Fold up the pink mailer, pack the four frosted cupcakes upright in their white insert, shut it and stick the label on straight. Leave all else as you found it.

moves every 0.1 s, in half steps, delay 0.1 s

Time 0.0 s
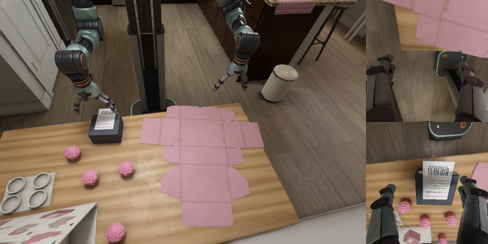C554 R417650371500600500599500516126t500425646i512574647m488574647e405605448 L566648410500600500401500484126t500575645i512426647m488426647e564592490

R498498501 L498498501
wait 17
R498500501500504500500t500501500i500499500m500499500 L498498501500502500500t500499500i500501500m500501500
R499500491503530498500t500509500i500491500m500491500 L490498492500512500500t500491500i500509500m500509500
R500500481508556495500t500512500i500488500m500488500 L481500482501522502500t500488500i500512500m500512500
R498502475511570495500t500511500i500489500m500489500 L472502473504534502500t500489500i500511500m500511500
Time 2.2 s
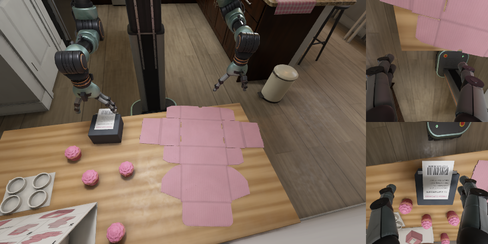C554 R417650370501600502600499501121t500430646i512568647m488568647e403605445 L565648409499600500401500490122t500570646i512431647m488431647e561594487

R495502474512572497500t500508499i500490499m500490499 L468502466505542504500t500492500i500511500m500511500
R496500476512570497500t500507500i500489500m500489500 L460502457506552506500t500493500i500511500m500511500
R497500478513570498500t500506500i500489500m500489500 L453502450504562507500t500494500i500511500m500511500
R500500478514570500500t500506500i500488500m500488500 L449502445503568508500t500494500i500511500m500511500
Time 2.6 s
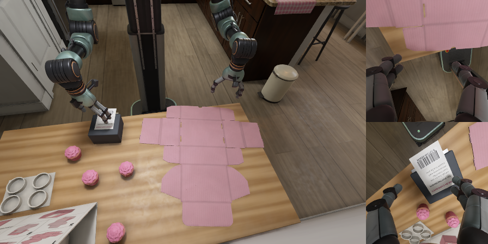C554 R417650364507599509587499450096t500442646i512554647m488554647e401602436 L557649401496600505403495525096t500559646i512445647m488445647e549601474

R500500478516570502500t500507499i500489496m500489496 L449504445504570509500t500494500i500511497m500511497
R499502477516570502500t500508500i500489492m500489492 L448504443505570511500t500493500i500511493m500511493
R499502477517570503500t500508500i500487485m500487485 L447504441503572512500t500492499i500512487m500512487
R499500477518568505500t500509497i500489487m500489487 L448504443500568512500t500491497i500512486m500512486
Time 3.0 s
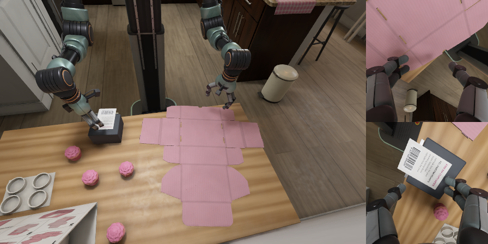C554 R417651360511598516555507417076t500449645i512541643m488541643e400600429 L547650390493599510424488564078t500552646i512458644m488458644e538602462

R499500479519564507500t500509493i500496493m500496493 L451504446499566513500t500491494i500504493m500504493
R500500488512542504500t500509490i500497497m500497497 L458502454499558513500t500491491i500504496m500504496
R499498498t500512487 L467502464499546510500t500489487
Rt500511495i500497498m500497498 L474502472500536507500t500489493i500501499m500501499
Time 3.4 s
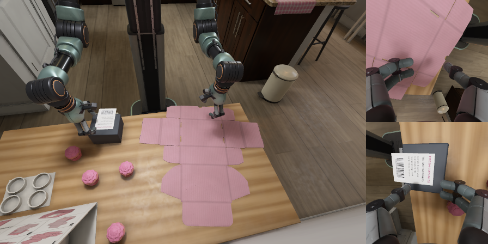C554 R417652355516596522515520403052t500462638i512531631m488531631e399596422 L536651377490598516468482593054t500539639i512468632m488468632e528598446

Rt500498501i500499500m500499500 L480500480500528507500t500491501i500505497m500505497
Rt500498499 L488498489499516506500t500503502i500501499m500501499
R501498502t500500495 Lt500501496
Rt500504496i500499500m500499500 Lt500500494
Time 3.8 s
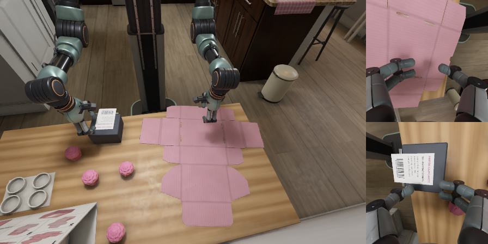C554 R417651355516596522515519403047t500465634i512530631m488530631e399596422 L532652373488598518485481597044t500532635i512471630m488471630e526596442

Rt500507498i500494498m500494498 Lt500496497i500503499m500503499
Rt500501500i500500499m500500499 Lt500501499i500499500m500499500
Rt500500499i500501500m500501500 Lt500496498i500502500m500502500
Ri500503501m500503501 Lt500501499i500498501m500498501
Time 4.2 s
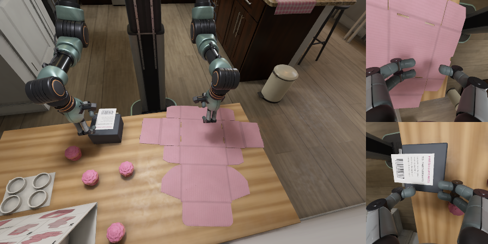C554 R417651355516596522515519403040t500470630i512527630m488527630e399596422 L532652373488598517485481597042t500531630i512472630m488472630e526597442

R501496504 L501496504
hold
hold
hold
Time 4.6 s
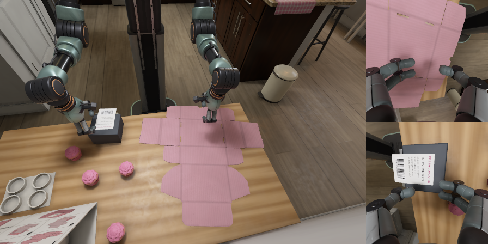C554 R417651356516596522515519403043t500469629i512529631m488529631e399596422 L532651373488598517485481597044t500531630i512471631m488471631e526597442

B501503499
B502510497
B504522493
R506496501 B507533490
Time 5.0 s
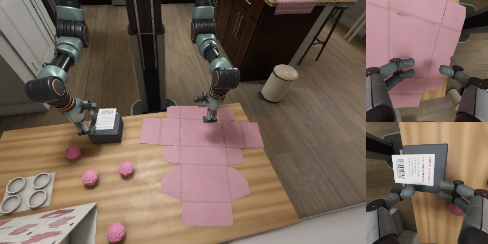C554 R418651356517596522515519403043t500469629i512530631m488530631e402596423 L534651373489598518485481597044t500531630i512470631m488470631e530597441

B510544487
B512551485
B513559482
B514561481
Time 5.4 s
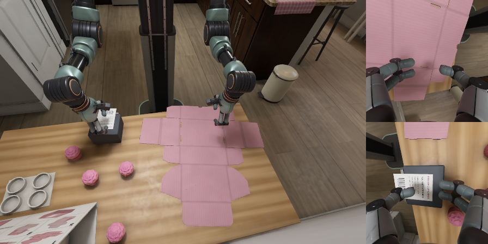C554 R432651356517596521511519403043t500469629i512530631m488530631e416596423 L547651369489598518489481598044t500531630i512470631m488470631e545597438

B515564480
B514563480
B513561481
B513557482
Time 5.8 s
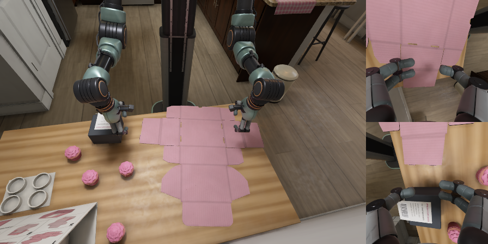C554 R454651356518596520505519402043t500469629i512530631m488530631e445596424 L571651361490598519495481598044t500531630i512470631m488470631e575597429

B512551484
B509541487
B507532490
B504522493
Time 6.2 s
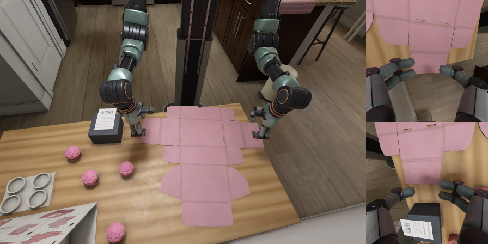C554 R469651355519596519501519402043t500469629i512530631m488530631e459596424 L585652355490598519499481598044t500531630i512470631m488470631e589597424

B502509497
hold
hold
hold
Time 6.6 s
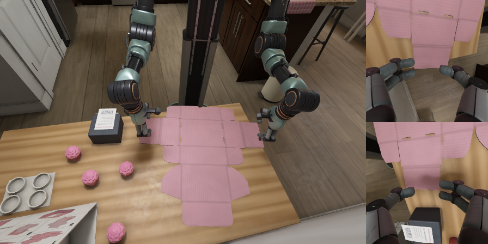C554 R472651355519596519500519402043t500469629i512530631m488530631e464596423 L589651354491598519501481598044t500531630i512470631m488470631e594597422

hold
hold
hold
hold
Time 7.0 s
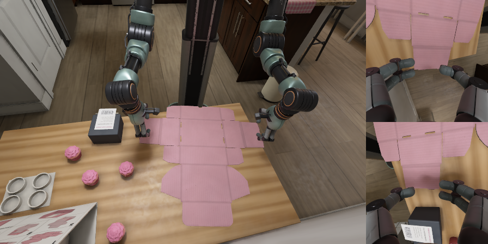C554 R472651354519596519500519402043t500469629i512530631m488530631e464596423 L589651353491598519501481598044t500531630i512470631m488470631e594597422

hold
R498514497 L498512497
R501532490 L501532490
R502548484 L502550484
